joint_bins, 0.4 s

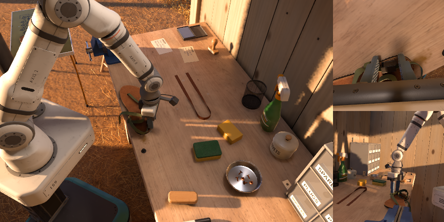R joints -52 31 123 0 26 37, 330 341 910, -1 0 -100, 25 -97 0, 36. Torso joints 559. Camera 668 -233 1748, -28 59 -76, 90 44 0

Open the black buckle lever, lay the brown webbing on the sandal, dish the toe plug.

128 128 128 128 128 128 42 128
